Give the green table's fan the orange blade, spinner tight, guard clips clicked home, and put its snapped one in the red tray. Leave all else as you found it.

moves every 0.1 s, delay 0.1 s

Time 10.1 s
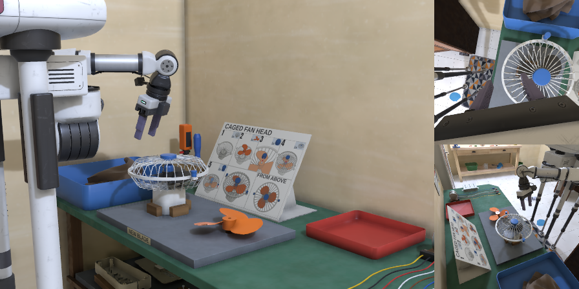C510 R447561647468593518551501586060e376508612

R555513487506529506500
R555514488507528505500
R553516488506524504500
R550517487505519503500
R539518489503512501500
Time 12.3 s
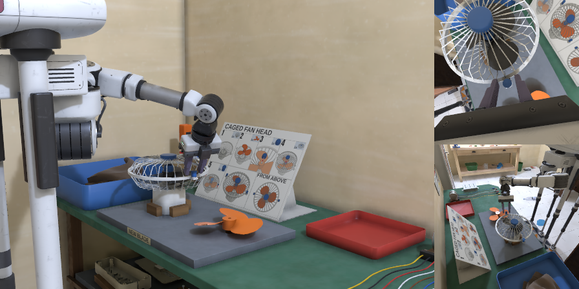C510 R480586642476585546588500547035e407516627

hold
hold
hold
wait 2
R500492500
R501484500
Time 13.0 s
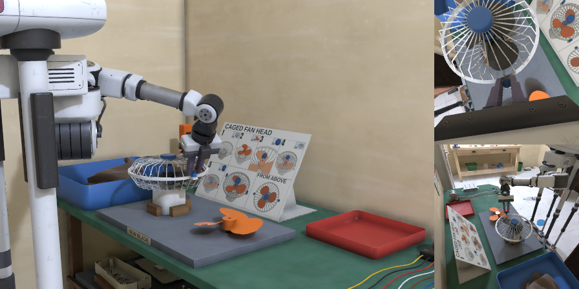C510 R480586642476585546588500547017e407516627

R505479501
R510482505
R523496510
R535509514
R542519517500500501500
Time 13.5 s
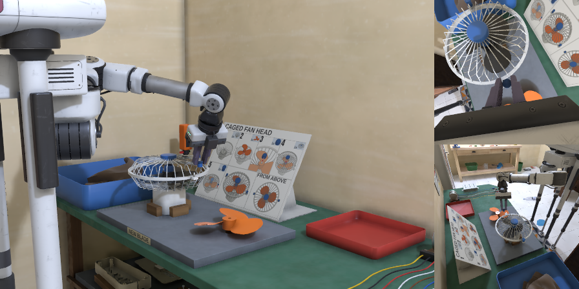C510 R487580645476586546588500547018e410513626

R542524518
R540531516500500500500
R536536514
R531542512
R524545510
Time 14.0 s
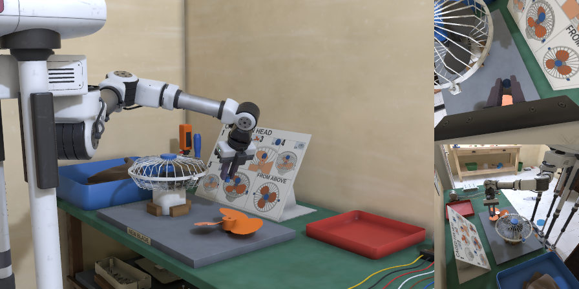C510 R507594653475585545588501547017e432523629

R517548507
R511547504
R506539501500500500500
R502529500
R500520500
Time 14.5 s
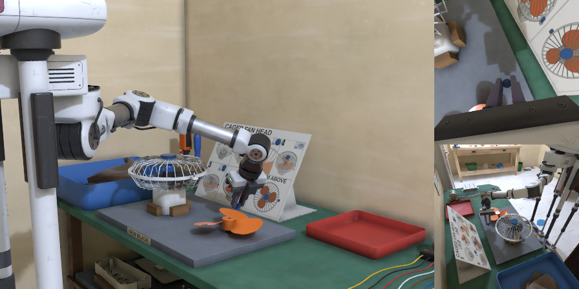C510 R514616656475585546588501547017e442537628

R500514500500500499518
R500508500
hold
hold
hold
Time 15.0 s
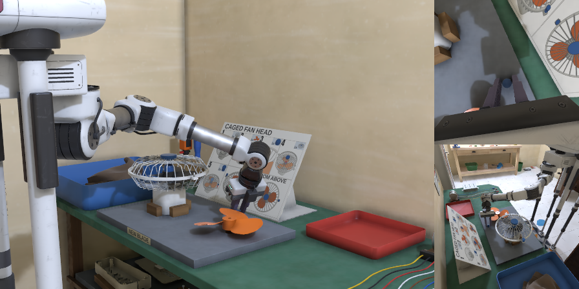C510 R514621656475585546588500547031e443540628

hold
hold
hold
hold
R500490500
R499479500
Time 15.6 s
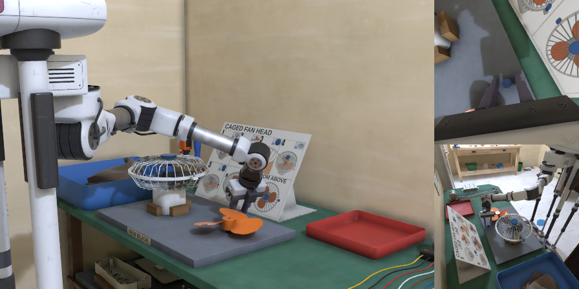C510 R514621656475585546588500547035e443541628

R499465501
R498455502
R495448503501500501500
R492446505
R488447507
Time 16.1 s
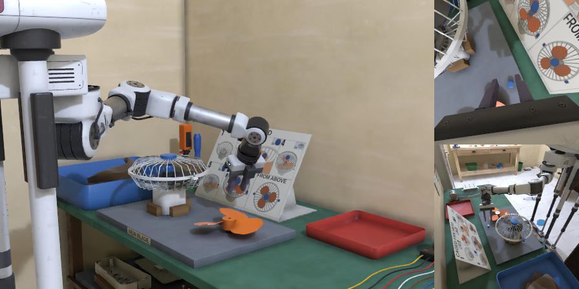C510 R512600657475585546588500547035e440530628

R483449509
R476453512501500501500
R471457515
R465464519
R459471521501499500500
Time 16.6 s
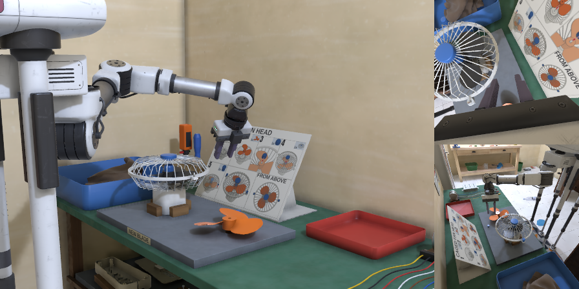C510 R501575662475584547588500547035e428516627

R455480523e458490496
R453488524501500501500e458496496
R452496525e459498495
R451501525501500501500
R451504525
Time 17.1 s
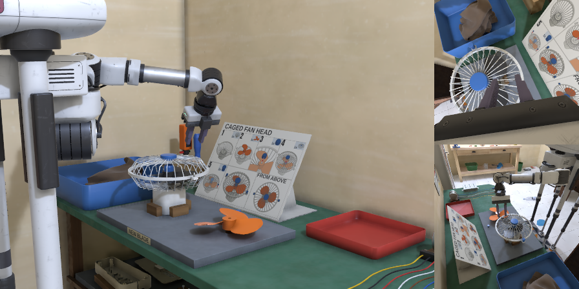C510 R477568674474584548588500547035e407511625

R451506525501500500500
R452507525501500500500e461517494
R452508524e463521494
R453510524501500501500e467516492
R457512522
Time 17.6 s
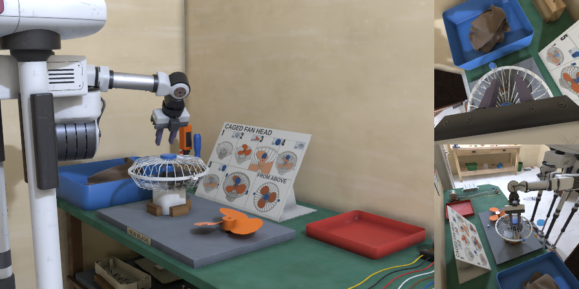C510 R452572687474583549588500547035e387516621

R467515516
R479515510
R490510505
R497504502
hold
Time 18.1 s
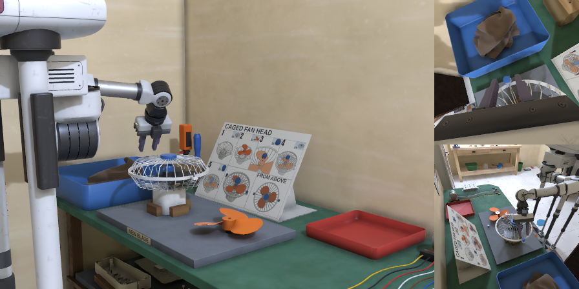C510 R439578693473583550588500547035e378520618

hold
R498505503
R495510506
R495514506501499499500
R497515503
R499514500500500500500
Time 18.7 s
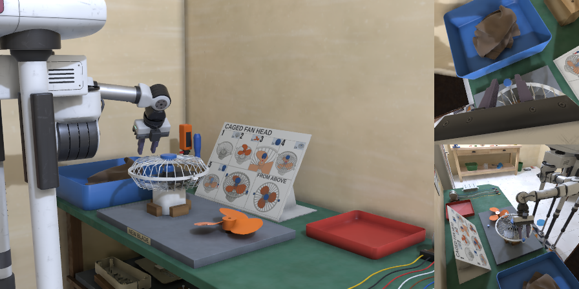C510 R438581695473582550588500548035e377522618

R500511500
R501506500
R500503500
hold
R500500500500500500465
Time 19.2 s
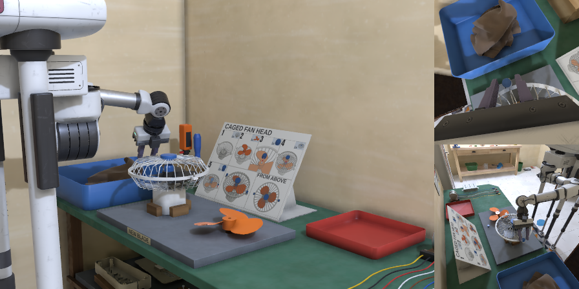C510 R437586695473582550588500548035e377524619

hold
hold
hold
hold
hold
hold
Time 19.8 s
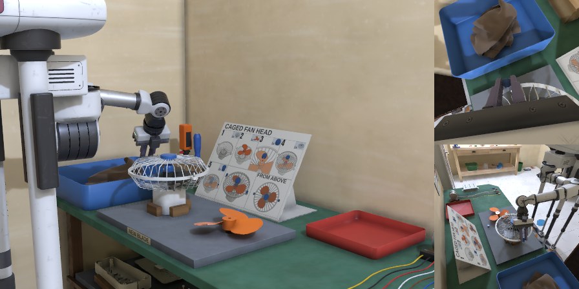C510 R437586695473582550588500548018e377524619

hold
R500491500
R500480499
R504468498
R512463495
R526467489
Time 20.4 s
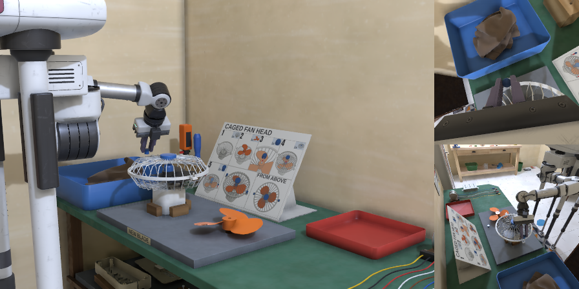C510 R439577694473582550588500547017e377521618

R539472484
R548480479
R551487478
R552493478
R553497478
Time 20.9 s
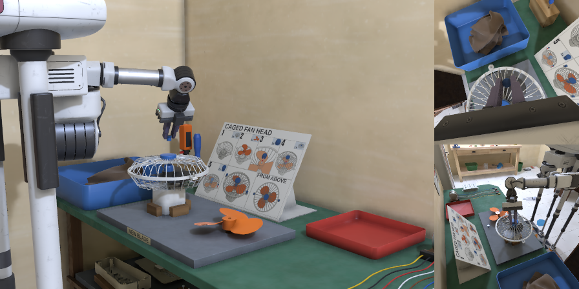C510 R461566685473582550588500548017e390514622

R553501477
R552505478
R550513478
R548522479
R544532482
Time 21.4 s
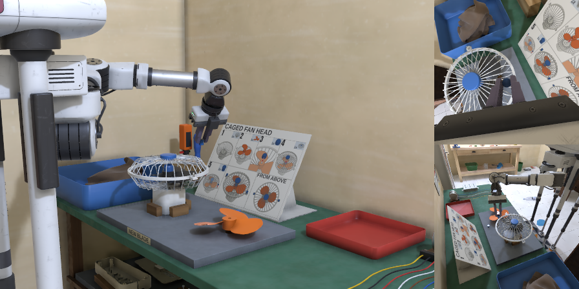C510 R488569674473582550588500548017e413515627

R538540484
R530546487
R524550489
R517554492499501500500
R513556494
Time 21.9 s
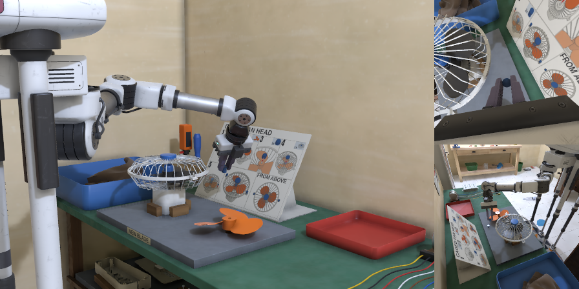C510 R504591667473582550588500548017e430526629

R508555496
R505551497
R502540498
R501529499
R500520499
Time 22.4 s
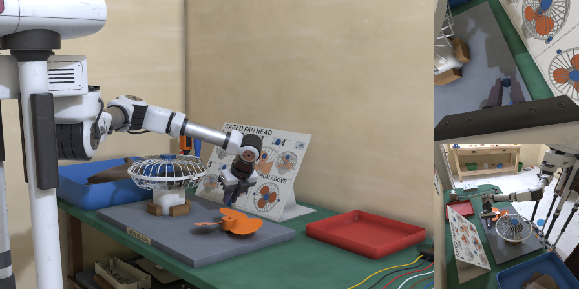C510 R507616666473582550588500547017e437540630

R500515500500500500518
R500509500
hold
hold
hold
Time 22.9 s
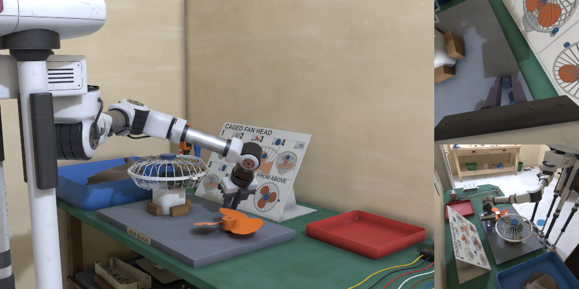C510 R507621666473582550588500547029e438544630

hold
hold
R500499500
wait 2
R500489500500500500534
R501478500
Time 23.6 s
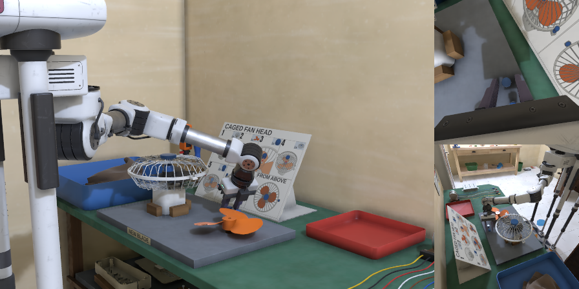C510 R507621666473582550588500547035e438544630

R504463500500505500500
R506455500500510500500
R505452501500515500500
R502456501500518500500
R499459501501520500500
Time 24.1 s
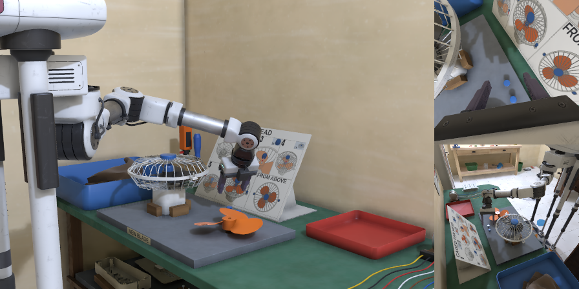C510 R509603666480582553593500535069e434533630

R496460501501520499500
R491461501500520500500
R486463502500520500500
R481466502500520500500
R476470502501519500500
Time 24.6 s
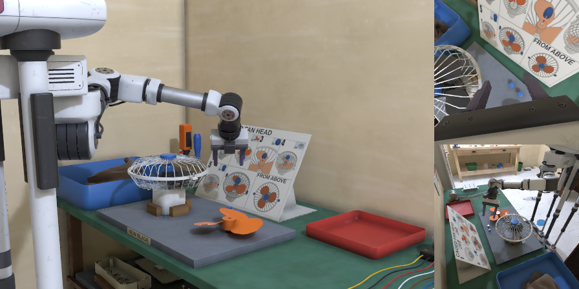C510 R506583666500582557600500500069e417520629

R472474501501519500500
R469478501501520500500
R467482502500520500500
R465485502500520500500
R464488501500520500500
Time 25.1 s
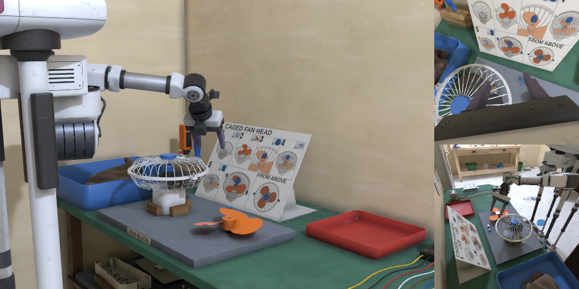C510 R492570666520582554594500465069e391515622

R463490501500520500500
R463492501500520500500
R462494501500519500500
R460498501501519500500
R459503501501517500500
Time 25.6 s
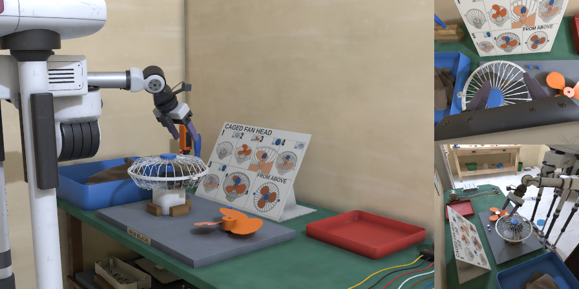C510 R473565667537582543576500435069e365520610

R467511501500512500500
R480516501500506500500
R492513501
hold
hold
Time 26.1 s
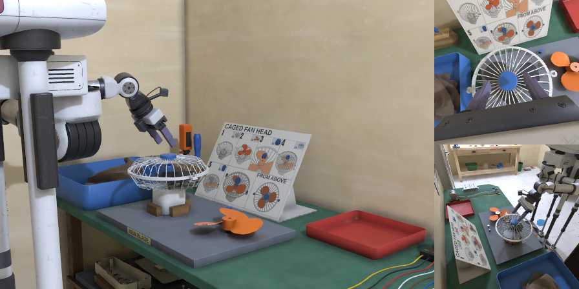C510 R459570667545581536563500422069e353530602

hold
R503506503
R506512506499500501500
R506516505
R503516503
R501514500
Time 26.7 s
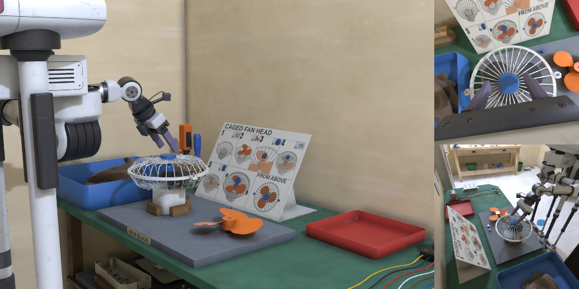C510 R460574669544582536563500422069e355531604

R500511500
R500507500
hold
hold
R500500500500500500460
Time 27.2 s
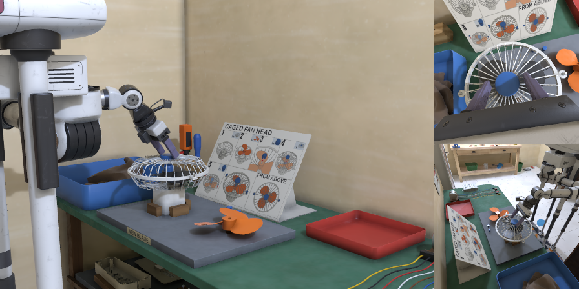C510 R460579669544582536563500422069e355533604

R500500500500500500460
R500500500500500500460
hold
hold
R500500500500500500460
R500500500500500500490
R500500500500500500490
R500500500500500500490
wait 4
R500491500
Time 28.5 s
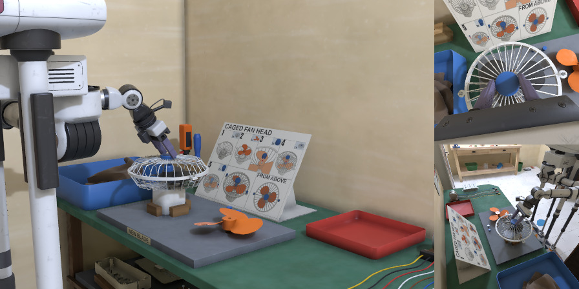C510 R460579669544582536563500422049e355533604

R500482500
R501476498
R504476494501501500500
R513480482500503500500
R523484469500506500500
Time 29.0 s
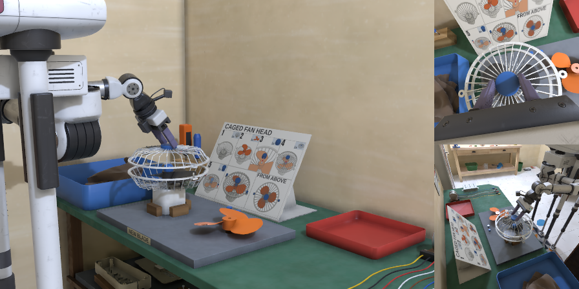C510 R462570667545582536562500422049e356529604

R530488458500510500500
R532491453501513500500
R532494451500514500500
R531495451500515499500
R531496450500515499500
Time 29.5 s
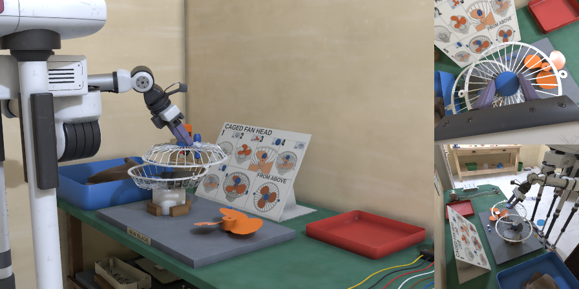C510 R477565645550582526546500411049e359525607

R530496450500515500500
R530497449500515500500
R530497450500515500500
R531498450500514499500
R531499450500513499500
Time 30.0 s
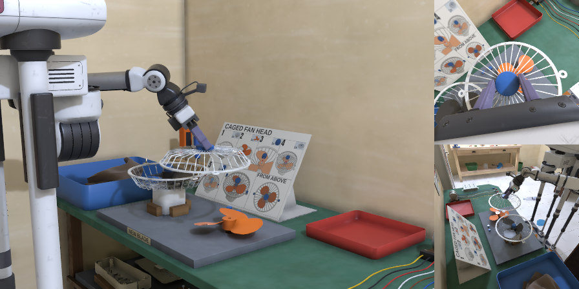C510 R493563619556582512521501402049e369523613

R532500451500511500500
R532501453499508500500
R534504454499505500500
R535506456
R536510458
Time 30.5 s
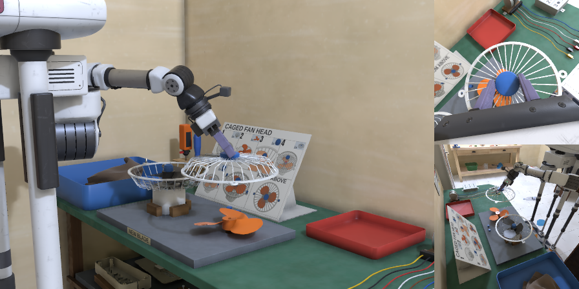C510 R511564594557582504506500400049e389517622

R536514460
R537519463e565507510
R537523466499500499500e565523510
R536530469e561525506
R533536473
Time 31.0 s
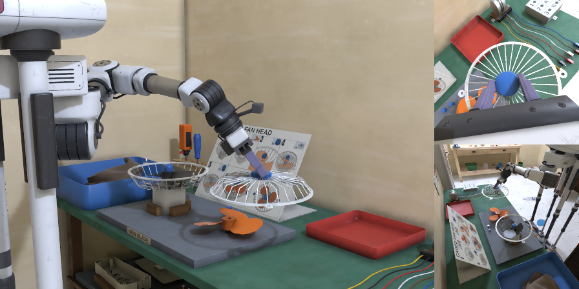C510 R530574575557582504506500400049e421516627

R529541477
R525546481
R519551486
R514552490
R508548494499500500500
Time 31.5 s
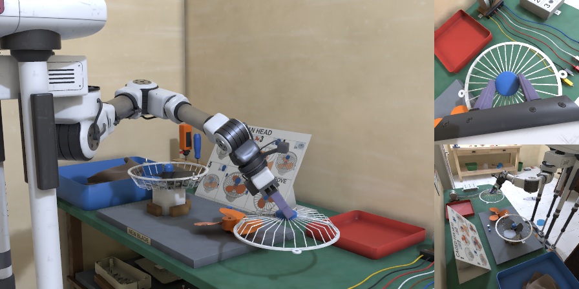C510 R543597565558582504506501400049e446529626

R504543497e509529499
R501534500e505521499
R500525500
R500518500
R500515500500500500520
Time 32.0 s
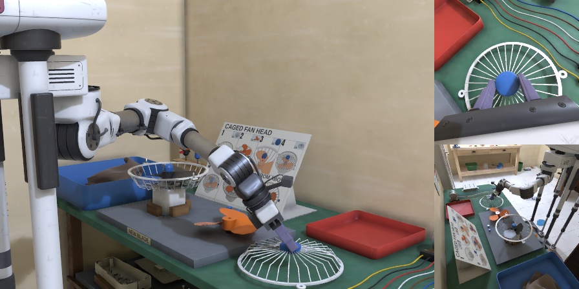C510 R545616564558582503506500400049e452543625

R500508500
R499503500
hold
hold
hold
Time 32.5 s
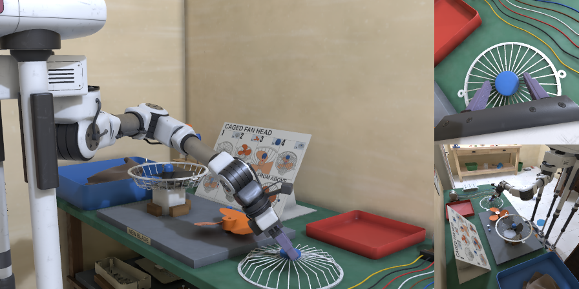C510 R545619564558582503506500400069e452546625

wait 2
R500490501500500500471
R499480502
R492469510500502501500
R485465519501505502500e473462507
R478467527501511504500
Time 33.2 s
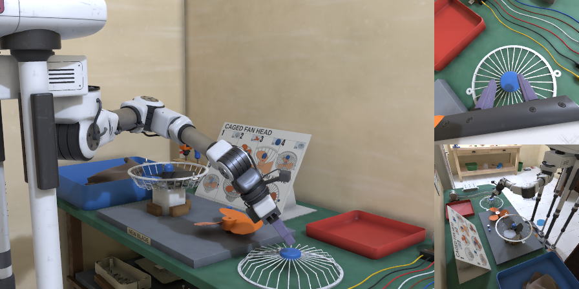C510 R543610566557582502504500400040e449541626

R473473532501516505500
R471480533501518507500
R472483532501519507500
R473486532502519507500e460484499
R473487533502519506500
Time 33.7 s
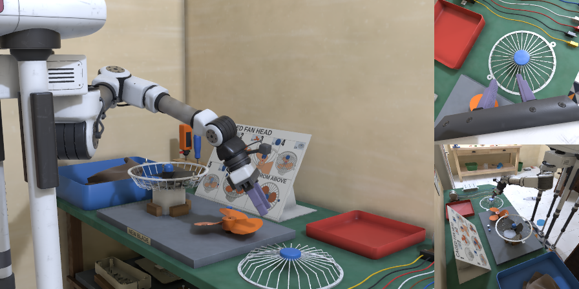C510 R529597582547588489476501403040e427520628

R472488533502519506500
R472488534503519506500
R471490534504519506500
R471490534504519506500
R471491534504519506500
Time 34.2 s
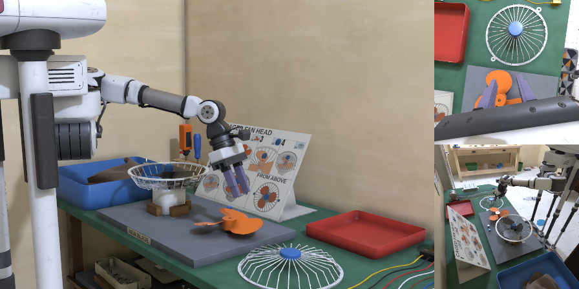C510 R514591599532592480445501416040e409520628

R471491535505519506500
R471492536505519505500
R471492536506519505500
R471492536506518504500
R471492536506518504500
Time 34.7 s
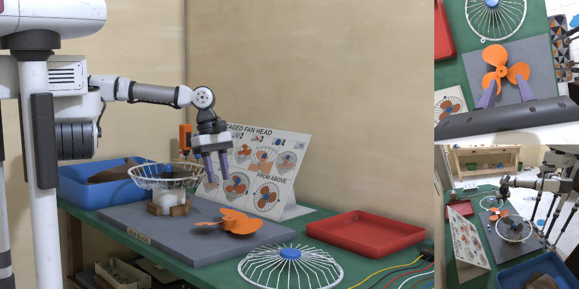C510 R499586617517596479421500439040e400522627

R471493536506519504500
R472493536507519504500
R472492536507519503500
R472492537507518503500
R472493537507518502500
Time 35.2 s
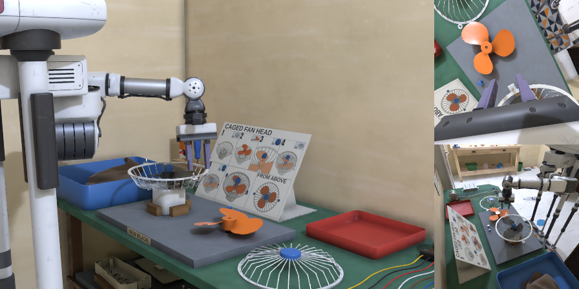C510 R484582635505599485405501469040e393521625

R472494537507519502500
R472494538507519501500
R471494539507518501500
R469495541506516500500
R469497541505513500500
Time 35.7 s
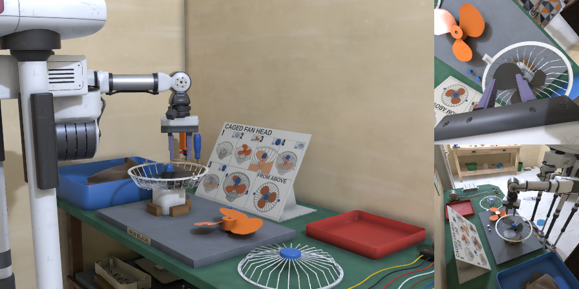C510 R469578655500600496400500501040e386521622

R475502534503508500500
R483506523
R491506512501501501500
hold
R500500500501500500500
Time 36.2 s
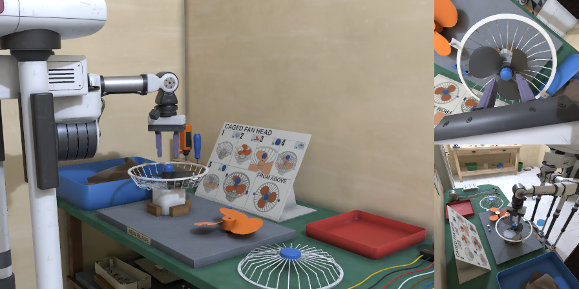C510 R459580668500600499401500512040e382523621

hold
R500501500
R501507499
R501513499500499500500
R501517499
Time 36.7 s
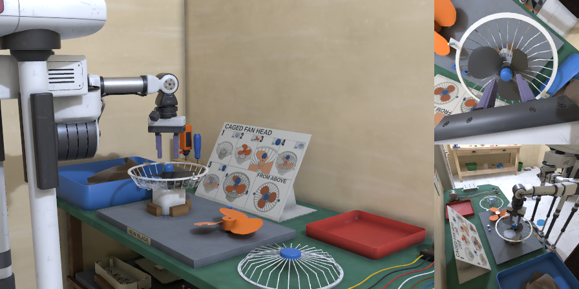C510 R459581667500600500401500511040e382524621

R501516499
R500514500
R500511500
R500507500
hold
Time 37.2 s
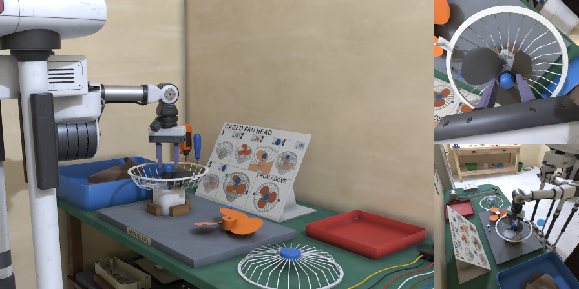C510 R459588667500600500401500511040e381527622

hold
R500499500500500499460
hold
R500500500500500500500
hold
